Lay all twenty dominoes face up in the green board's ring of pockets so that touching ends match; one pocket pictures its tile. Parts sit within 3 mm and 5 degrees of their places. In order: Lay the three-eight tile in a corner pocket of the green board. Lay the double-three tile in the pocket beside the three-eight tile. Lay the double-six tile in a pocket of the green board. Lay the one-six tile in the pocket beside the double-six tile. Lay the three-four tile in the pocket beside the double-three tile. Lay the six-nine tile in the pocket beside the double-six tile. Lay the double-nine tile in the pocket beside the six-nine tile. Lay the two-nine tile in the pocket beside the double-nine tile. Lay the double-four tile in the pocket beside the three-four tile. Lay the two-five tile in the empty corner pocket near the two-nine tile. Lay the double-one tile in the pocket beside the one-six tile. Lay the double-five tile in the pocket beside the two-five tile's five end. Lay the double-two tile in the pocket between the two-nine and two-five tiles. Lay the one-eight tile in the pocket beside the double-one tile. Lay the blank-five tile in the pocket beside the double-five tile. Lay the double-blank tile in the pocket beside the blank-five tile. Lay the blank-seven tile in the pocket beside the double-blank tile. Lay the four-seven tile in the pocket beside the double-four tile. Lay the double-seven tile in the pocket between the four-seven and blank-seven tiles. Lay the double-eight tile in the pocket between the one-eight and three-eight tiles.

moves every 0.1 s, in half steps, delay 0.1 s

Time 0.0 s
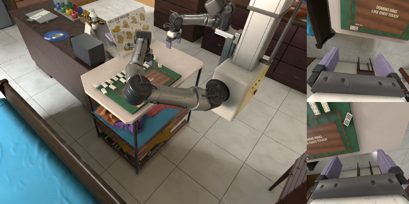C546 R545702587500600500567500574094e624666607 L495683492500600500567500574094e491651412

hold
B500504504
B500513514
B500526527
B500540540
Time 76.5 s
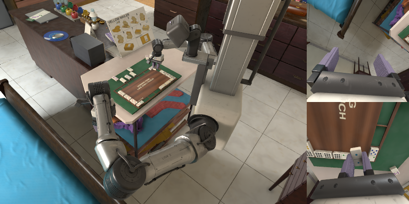C546 R517743569500600501411499545023e597689578 L458683394500600500531500595094e487651319

R505506376498518498500e471508500
R505508376498520498500e459510499
R505510376500520500500e448516497
R504512380500518500500e439518495
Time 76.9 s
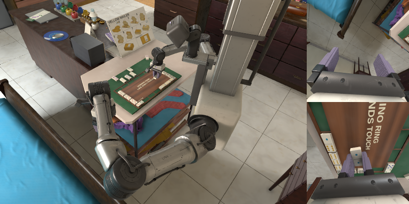C546 R518743546500600500417500555023e593690578 L458683394500600500532500595094e487651319

R504514399498516500500
R503514421498512498500
R503512450498508500500
R502510473500504500500
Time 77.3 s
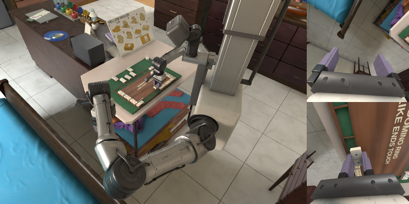C546 R519746524500600500424500565023e581694577 L458683394500600500531500595094e487651319

hold
R500502498
hold
hold
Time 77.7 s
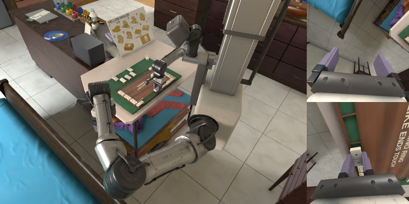C546 R519747521500600500425500566023e578695577 L458683394500600500532500595094e487651319

R500512500
R500522500
R500524500
R500518500
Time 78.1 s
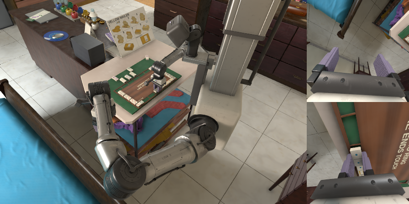C546 R519751521500600500425500566023e578697576 L458683394500600500532500595094e487651319

R500510500
hold
hold
R498502500500500500513
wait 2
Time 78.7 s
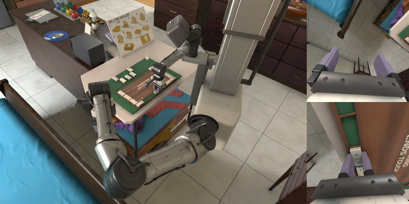C546 R519752521500600500425500566023e578697576 L459683394500600500532500595094e487651319

hold
hold
hold
R500492500
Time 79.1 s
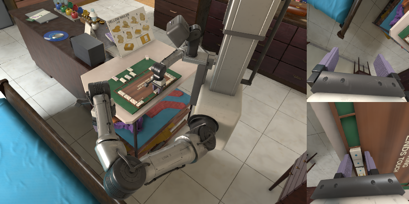C546 R519752521500600500425500566036e578697576 L458683394500600500532500595094e487651318

R500480500
R493470506500508500500
R481470515500518500500
R457474526500534500500
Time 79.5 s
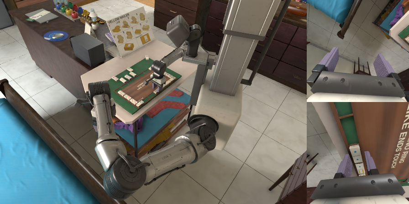C546 R518748522500600500427500569036e578696576 L458683394500600500532500595094e487651319

R431480540500554500500
R413484552500570500500e462490494
R401486561500580500500
R396488567500584500500
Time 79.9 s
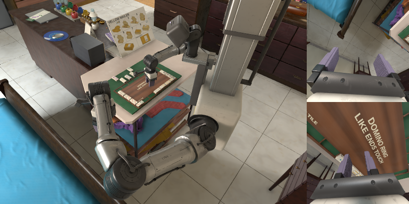C546 R500744533500600500469500595036e570694575 L458683394500600500531500595094e487651319

R396492567500586502500
R396498565500586502500
R396504565500584500500
R407508558502576500500
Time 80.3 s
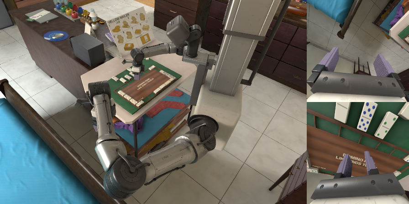C546 R478743547500600499531501595036e556696570 L458683394500600500532500595094e487651319

R424512546502562502500
R448516532502544502500e460502478
R470516519500526502500
R486512509500512502500
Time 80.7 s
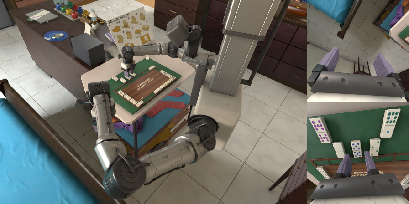C546 R467745554500600500561500580036e548697566 L458683394500600500532500595094e487651319

R495506503
hold
R500500500500500500500
hold
R500508500
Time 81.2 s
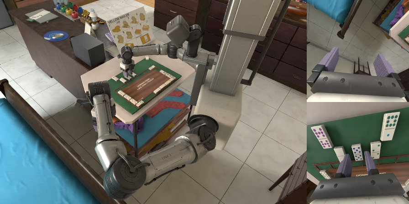C546 R465746555500600500563500578036e546697565 L458683394500600500532500595094e487651319

R500522500
R500530500
R500528500
R500518500500500500482
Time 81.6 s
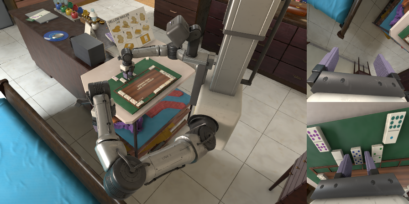C546 R465751555500600500563500578036e546699564 L458683394500600500531500595094e487651319

hold
hold
hold
hold
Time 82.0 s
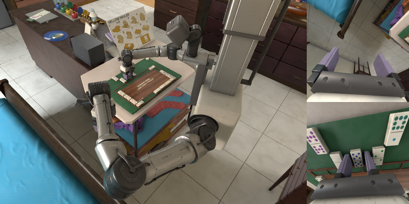C546 R465752555500600500563500578029e546700564 L458683394500600500531500595094e487651319

hold
hold
hold
R500492500
R500476500
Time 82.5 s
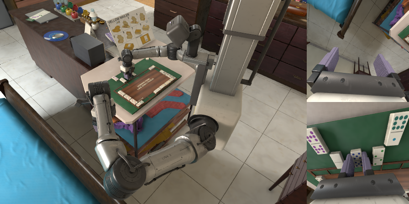C546 R465752555500600500563500578023e546700564 L458683394500600500532500595094e487651319

R505468503500494500500
R512468508500484500500
R526474517500466500500
R543480527500446500500
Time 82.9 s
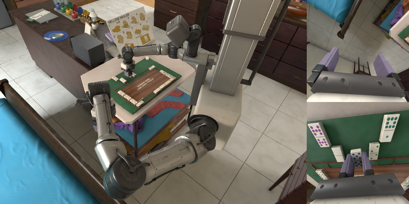C546 R468745556500600500553500585023e549697567 L458683394500600500532500595094e487651319

R557486534500430500500e556480530
R564490537500420500500
R566494538500416500500
R567498540500414500500
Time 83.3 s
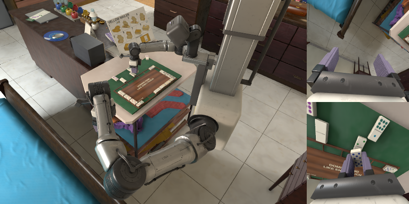C546 R481743564499600500500500600023e562694573 L458683394500600500532500595094e487651319

R569502540502414500500
R566506538502414500500
R559512536500422498500
R547516528500438498500
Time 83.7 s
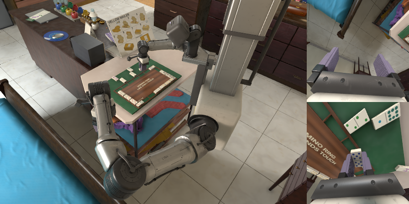C546 R493744571500600500448500585023e573693576 L458683394500600500532500595094e487651319

R533518519500456500500
R519516512500472500500
R510512506500486500500
hold
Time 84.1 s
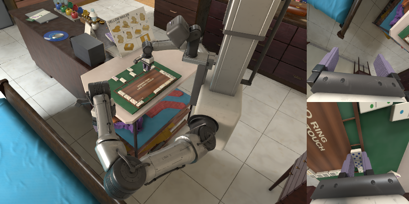C546 R500747575500600500425500566023e581693577 L458683394500600500531500595094e487651319

hold
R500500500
hold
R500506500
R500516498
R500522498
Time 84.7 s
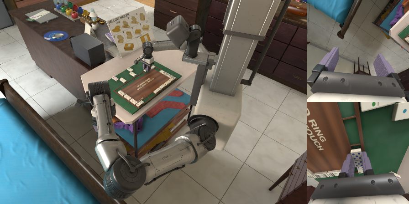C546 R500748575500600500425500566023e581694577 L458683394500600500532500595094e487651319

R500522498
R500514500
R500506502
hold
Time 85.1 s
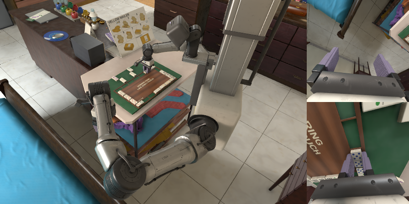C546 R500752575500600500425500566023e581695577 L458683394500600500532500595094e487651319

hold
R500502502500500500513
hold
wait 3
R500500500
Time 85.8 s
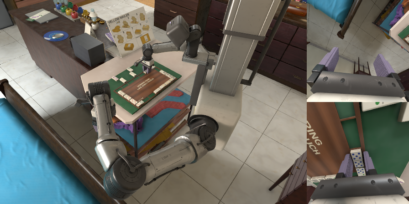C546 R500752575500600500425500566036e580695577 L458683394500600500532500595094e487651319

hold
hold
R500492500e502488502
R500480500
R496470499500506500500
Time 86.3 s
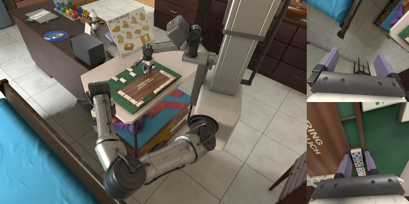C546 R500750575500600500425500566036e581693577 L458683394500600500531500595094e487651319

R488472494500516500500
R477476491500534500500
R466480487500556500500
R457484483500572500500
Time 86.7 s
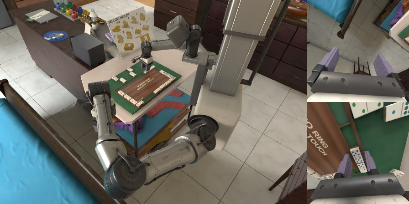C546 R495745573500600500444500583036e577693577 L458683394500600500531500595094e487651319

R452488480500580500500
R450490479500584500500
R450492479500588500500
R450496479500588500500e449498485
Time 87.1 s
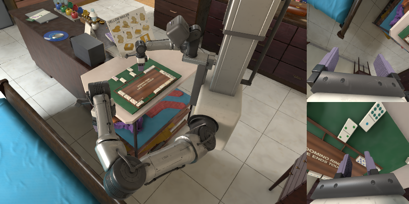C546 R485743569500600500501500600036e567694574 L458683394500600500531500595094e487651319

R450502479500586500500
R455508482500578500500
R463512484500564500500
R475514489500546500500
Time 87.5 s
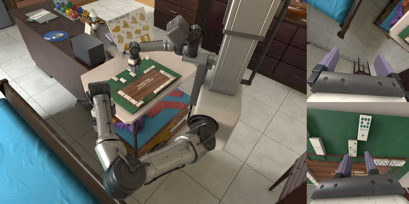C546 R476744565500600500555500584036e557695570 L458683394500600500532500595094e487651319

R484512493500526500500
R493510497500512502500
R498504498500504502500
R500502500500502500500
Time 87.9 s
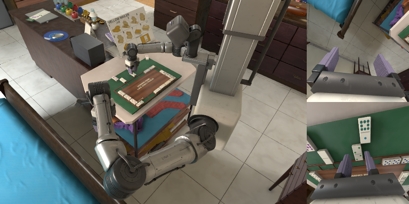C546 R473746564500600500565500576036e555696569 L458683394500600500532500595094e487651319

hold
hold
R500514500
R500528500
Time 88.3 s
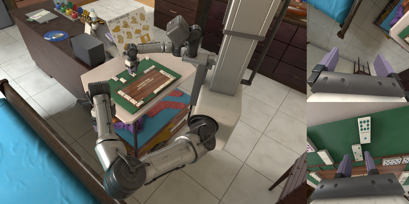C546 R473746564500600500565500576036e555696569 L458683394500600500532500595094e487651319

R502530500
R500522500500500500482
R500512502
hold
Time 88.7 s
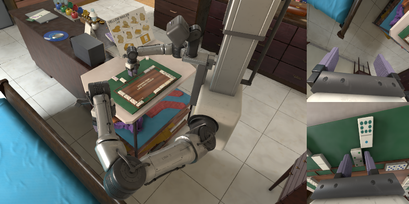C546 R473752564500600500565500576035e555699569 L458683394500600500531500595094e487651319

R500500500
hold
hold
R500498500
R500484500
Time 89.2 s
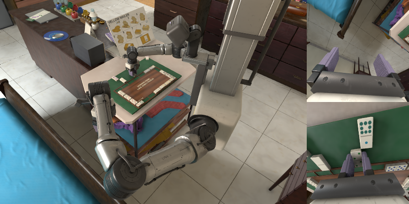C546 R473752564500600500565500576023e555699569 L458683394500600500532500595094e487651319

R502470502
R514466507
R534470513
R560476521
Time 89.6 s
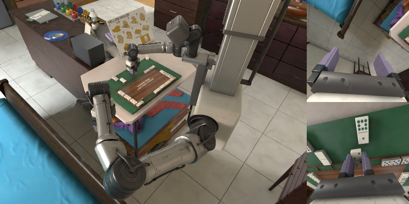C546 R477746565500600500565500576023e558696571 L458683394500600500532500595094e487651319

R585482530e583482530
R601490539e599476531
R610494543e611480526
R612500542500502500500
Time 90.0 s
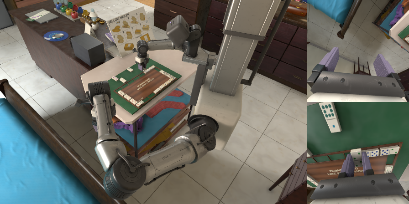C546 R497743573500600500565500576023e578692577 L458683394500600500532500595094e487651319

R609506539
R591512533
R570516527
R545520516
